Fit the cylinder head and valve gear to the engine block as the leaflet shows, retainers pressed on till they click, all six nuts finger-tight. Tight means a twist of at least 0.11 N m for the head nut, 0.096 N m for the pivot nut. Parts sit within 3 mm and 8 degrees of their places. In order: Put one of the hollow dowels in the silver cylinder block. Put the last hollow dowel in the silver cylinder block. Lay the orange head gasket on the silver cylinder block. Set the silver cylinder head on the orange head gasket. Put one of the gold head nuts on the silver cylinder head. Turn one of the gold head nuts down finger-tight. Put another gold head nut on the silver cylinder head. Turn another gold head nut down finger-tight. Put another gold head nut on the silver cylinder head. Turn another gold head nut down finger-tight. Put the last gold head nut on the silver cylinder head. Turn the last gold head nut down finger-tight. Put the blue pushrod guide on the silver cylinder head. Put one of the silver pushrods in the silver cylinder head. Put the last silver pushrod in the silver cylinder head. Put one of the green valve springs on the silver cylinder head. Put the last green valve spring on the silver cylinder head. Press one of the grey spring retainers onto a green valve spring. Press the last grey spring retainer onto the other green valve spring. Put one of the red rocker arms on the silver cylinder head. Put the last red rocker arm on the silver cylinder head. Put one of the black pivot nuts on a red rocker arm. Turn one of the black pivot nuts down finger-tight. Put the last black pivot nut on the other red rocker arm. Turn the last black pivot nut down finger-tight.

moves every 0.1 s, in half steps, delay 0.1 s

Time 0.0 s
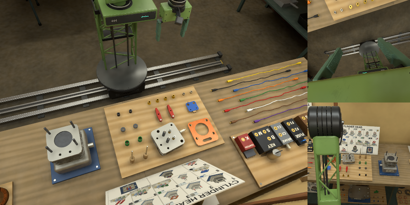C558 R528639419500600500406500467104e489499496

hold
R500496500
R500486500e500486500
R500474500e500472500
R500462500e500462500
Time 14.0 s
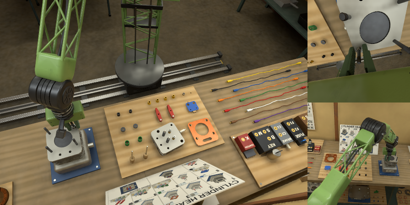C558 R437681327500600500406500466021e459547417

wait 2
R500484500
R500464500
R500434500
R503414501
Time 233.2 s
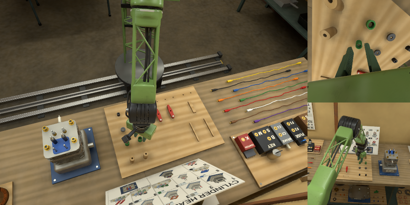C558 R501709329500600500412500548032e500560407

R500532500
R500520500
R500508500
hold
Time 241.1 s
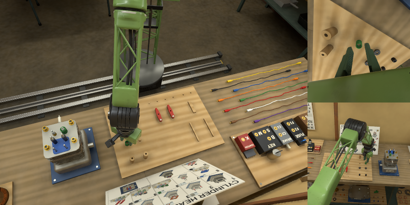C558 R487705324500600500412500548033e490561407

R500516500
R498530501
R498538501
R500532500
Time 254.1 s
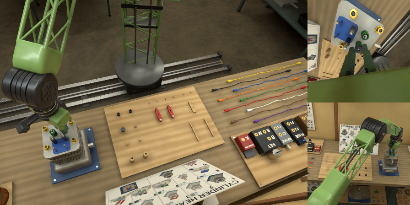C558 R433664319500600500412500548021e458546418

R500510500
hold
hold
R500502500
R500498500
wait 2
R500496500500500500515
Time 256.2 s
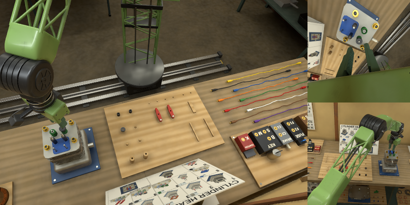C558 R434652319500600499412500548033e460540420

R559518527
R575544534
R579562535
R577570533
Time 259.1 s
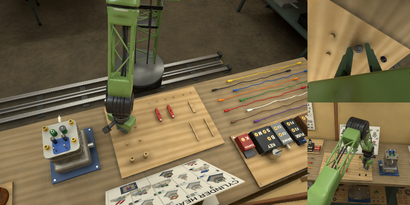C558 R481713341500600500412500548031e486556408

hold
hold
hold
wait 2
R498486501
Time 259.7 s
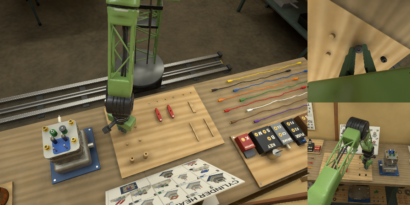C558 R481713341500600500412500548021e486556408

R495468497
R478446491
R461430484
R448420477
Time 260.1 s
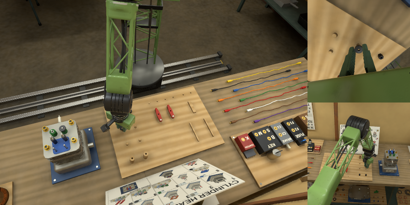C558 R479707340500600500412500548021e485552410

R443416475
R442414473
R441414473
R441414473
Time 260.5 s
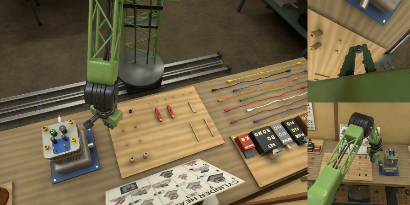C558 R467689335500600500412500548021e478543415

R441418473
R435420471
R430424468
R423434467
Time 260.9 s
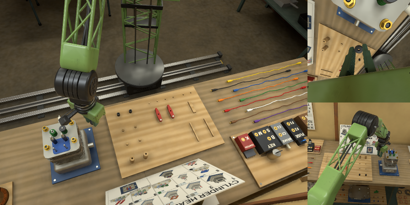C558 R454670329500600500412500548021e470538420

R418444464
R413458462
R416474463
R430494468
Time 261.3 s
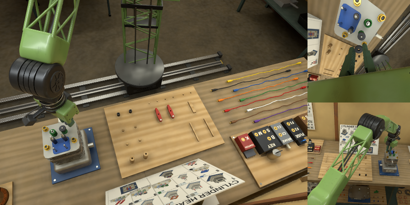C558 R436657321500600500412500548021e461540420

R453510478
R475522487
R491528497
R500518500
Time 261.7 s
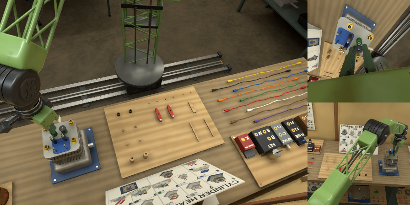C558 R425660316500600500412500548021e454550417

R502506499
hold
hold
hold
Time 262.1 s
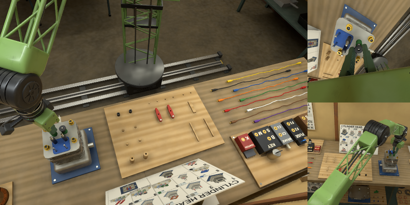C558 R425661316500600500412500548021e454550417

hold
R500506500
R500512500
R500516500
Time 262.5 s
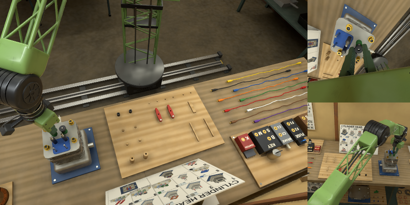C558 R425662316500600500412500548021e454550417

R500516500
R500516500
R500514500
R500510500
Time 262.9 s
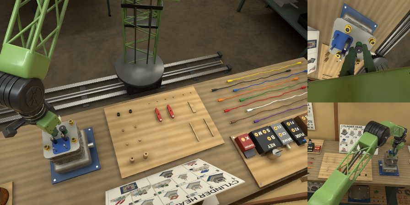C558 R425665316500600500412500548021e454552416

R500508500
hold
hold
R500502500
R500498500
R500496500
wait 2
R500496500500498500514
R500496500500498500509
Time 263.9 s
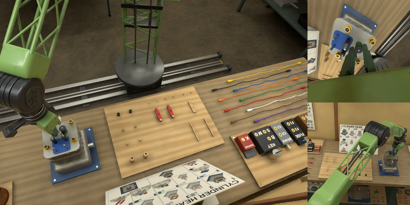C558 R425665316500600500412500547021e454552416

hold
hold
hold
hold
hold
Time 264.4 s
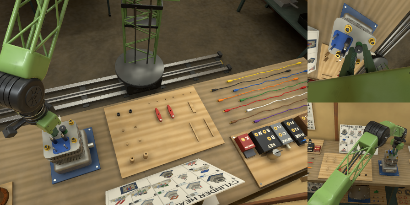C558 R425665316500600500412500547025e454552416

hold
hold
hold
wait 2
R500486500
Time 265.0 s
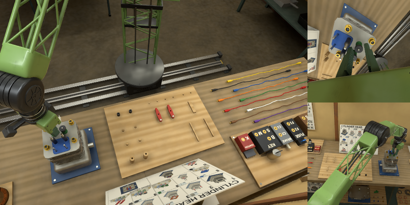C558 R425665316500600500412500547030e454552416

R500470500
R503446501
R508432504
R525440513500496500500
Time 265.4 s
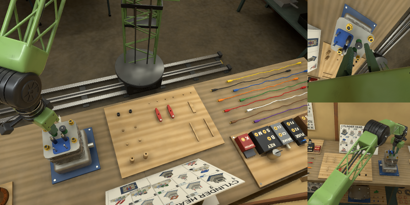C558 R425658316500600500412500547030e454548418

R546466523500490500500
R569496530500484500500
R585518539502482499500
R592534541502482499500
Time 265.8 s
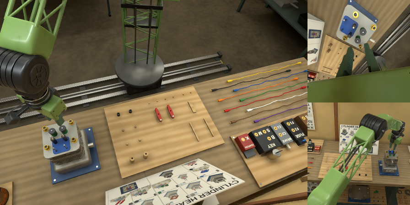C558 R437651321500600499408500539030e463535422

R587544540500482500500
R587546538500480500500
R585548541500480500500
R587550540502482499500
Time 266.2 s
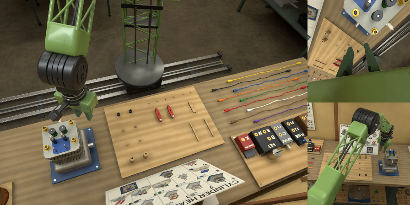C558 R454659329500600500404500527030e471531423

R587548540502482499500
R587548538500482500500
R585548539500482500500
R585548539500482500500
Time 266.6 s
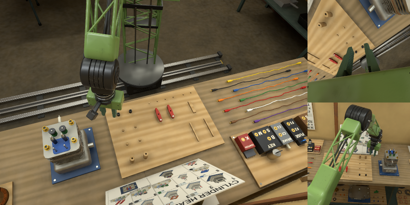C558 R473670338500600500401500514030e482529423

R587548538500482500500
R587548540500482500500
R585548539501482497500
R585548539501482497500
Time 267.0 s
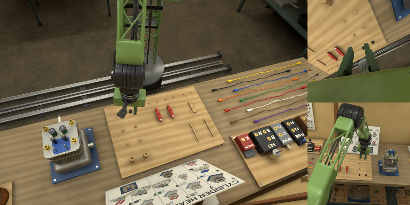C558 R492681347499600500400499500030e494530422

R585550539500482500500
R587548540500482500500
R587548540500482500500
R585550541500482500500
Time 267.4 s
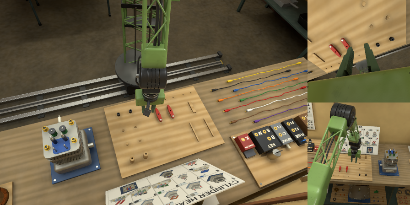C558 R511692355500600500401500486030e507533420

R585548539500482500500
R582546536500482500500
R575542534502484499500
R555532526502488499500
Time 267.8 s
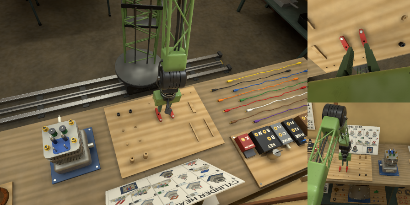C558 R529702364500600500404499472030e521538419

R535518516499492498500
R515508508
hold
R500500500
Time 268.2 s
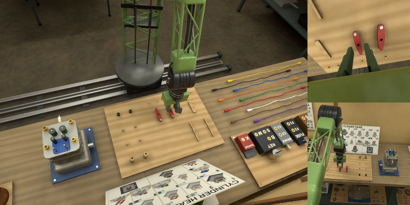C558 R538707368500600500406500466030e527540419

hold
hold
hold
R500514500
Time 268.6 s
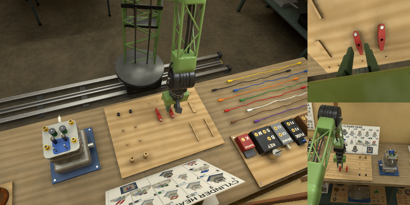C558 R538707368500600500406500466030e527540419

R501526497
R501532497
R500528500
R500516500
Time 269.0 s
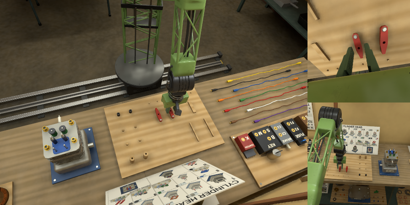C558 R538712368500600500406500466030e528544417

hold
hold
R500500500500500500470
hold
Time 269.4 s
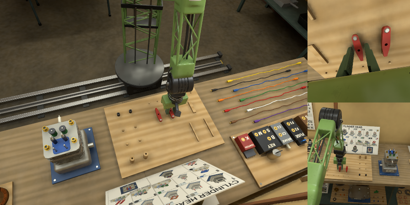C558 R538714368500600500406500466030e528546416

hold
hold
hold
hold
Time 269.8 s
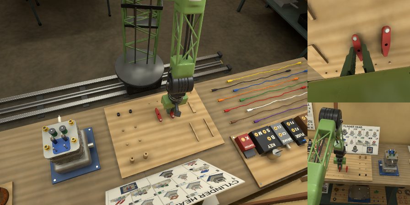C558 R538714368500600500406500466018e528546416

hold
hold
R500484500
R498466501
R493440498
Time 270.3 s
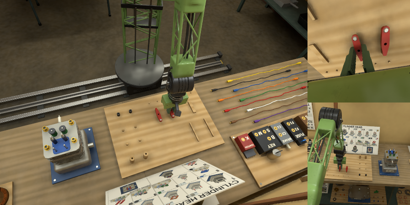C558 R538712368500600500406500466017e528545416

R484424491
R461426479
R438438466
R420448455
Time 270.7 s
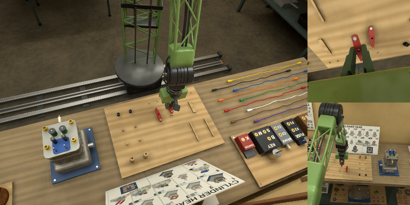C558 R532697364500600500406500466017e523534421

R415450453
R413452453
R414452451
R412450451
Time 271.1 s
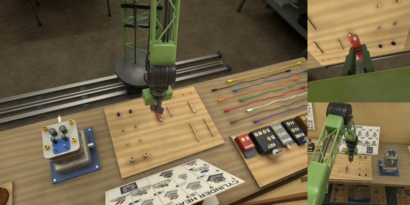C558 R513686354501600500406501466017e510530422

R412450451
R412450451
R414452451
R415452453
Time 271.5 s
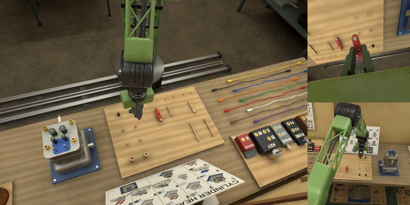C558 R494675343501600500406501466017e496528423

R413452453
R412450451
R412450451
R413452453
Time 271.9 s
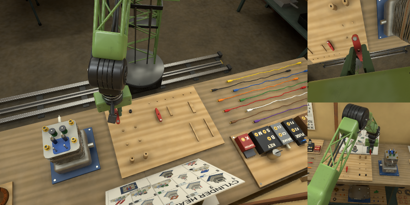C558 R475664333501600500406501466017e485529423

R415452453
R414450451
R414452451
R412462451
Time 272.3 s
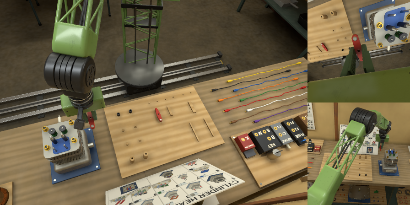C558 R456653322501600500406501466017e474532422

R415476453
R427504459
R443530468
R466540482
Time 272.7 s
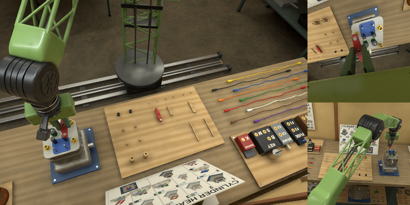C558 R437651312501600501406501466017e462546417

R487534492
R497520499
hold
hold
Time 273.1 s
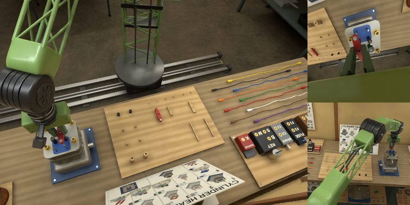C558 R436656311500600500406500466017e461550415

hold
R500506500
R499512498
R499514498
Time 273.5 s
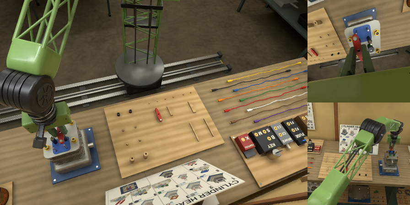C558 R436657311500600500406500466017e460550415

R500516500
R501520502
R500522500
R500520500
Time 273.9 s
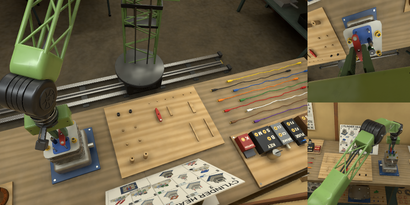C558 R436661311500600500406500466017e460552414

R500514500
R500508500
hold
hold
R500500500499500498515
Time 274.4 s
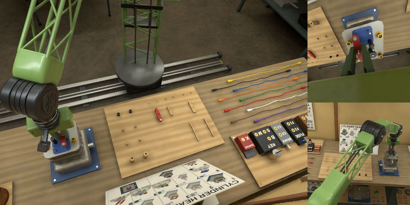C558 R436663311500600500406500466017e460553414

R500498500499500498505
hold
hold
hold
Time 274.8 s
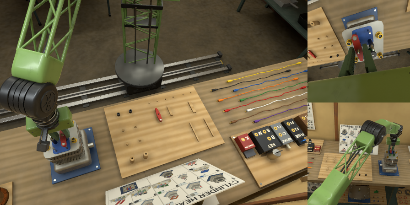C558 R436663311501600500406501466022e460553414

hold
R500484500
R500466500
R503444501
R510434505500500500508
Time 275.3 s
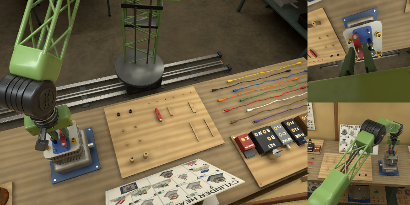C558 R436659311501600500406501466022e460551415

R528446516
R548470530
R570498540501500502500
R584514548
